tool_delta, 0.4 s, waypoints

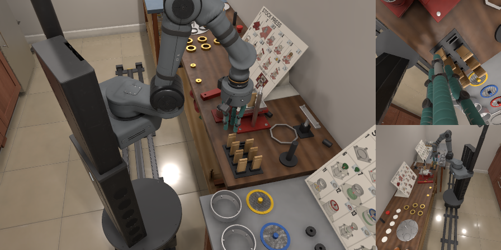R 152 724 694, 0 100 1, 98 0 21, 26. Base. Camera 1648, -1 72 69, 100 1 0

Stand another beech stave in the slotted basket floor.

R491495519500499500500 B500500500
